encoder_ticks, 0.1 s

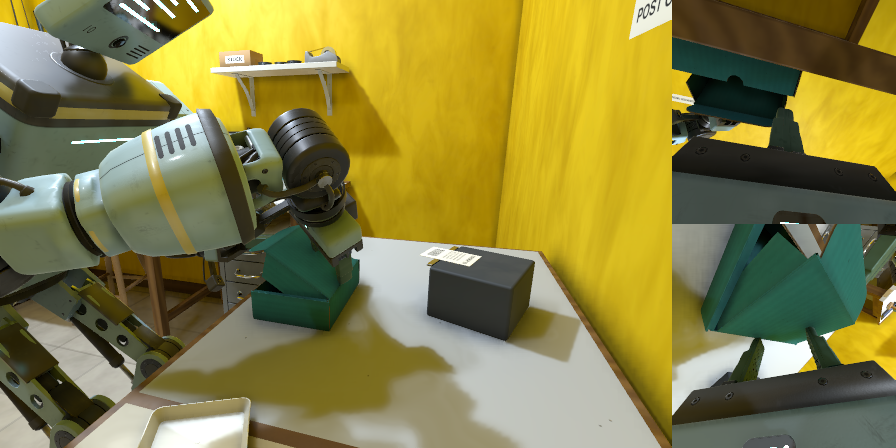R joints 107 28 -59 69 99 -83 -9, 639 -111 835, -4 62 -78, -70 55 47, 59. L joints 82 14 -88 113 -45 -91 82, 524 -22 824, 100 -7 5, 7 100 -1, 0. Torso joints 282. Base. Camera 763 -614 1028, -22 94 -26, 97 22 0
3262,2364,1375,2828,3178,1101,1944,59,2976,2202,1048,3337,1536,1011,2985,0,282,0,0,2048

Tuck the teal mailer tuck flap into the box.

3261,2363,1374,2826,3179,1100,1943,60,2982,2163,1079,3371,1594,972,2913,0,281,0,0,2048
